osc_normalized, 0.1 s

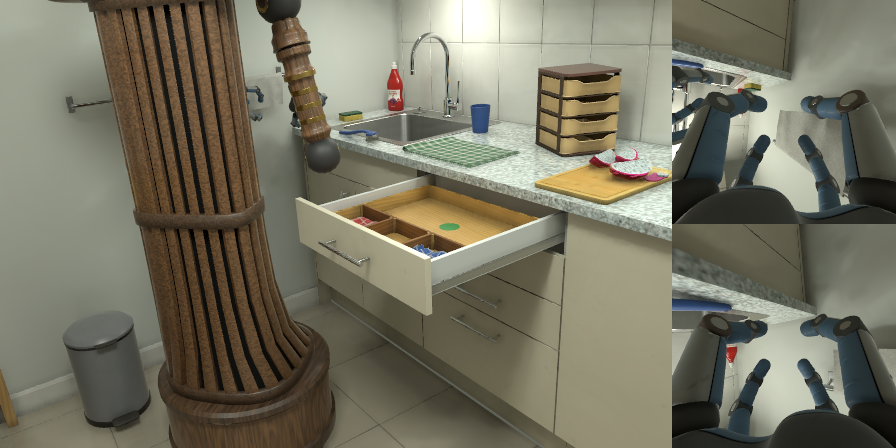R 637 -106 1007, 84 19 -50, 23 71 67, 71, tips 0 -45 179, 45 0 179, 0 45 179, -45 0 179. L 569 111 1052, 87 -20 -44, -20 69 -70, 72, tips 0 46 179, 46 0 179, 0 -46 179, -46 0 179. Base. Camera -1545 -884 1413, 89 29 -35, 28 -96 -8

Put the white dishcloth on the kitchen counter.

[0.011, 0.031, 0.002, 0.012, -0.072, 0.021, 0.28, 0.000, 0.000, 0.000, 0.000, 0.000, 0.000, 0.000, 0.000, 0.000, 0.000, 0.000, 0.000, -0.008, 0.000, -0.015, -0.006, -0.072, -0.002, 0.26, 0.000, 0.000, 0.000, 0.000, 0.000, 0.000, 0.000, 0.000, 0.000, 0.000, 0.000, 0.000, 0.000, 0.000, 0.000]
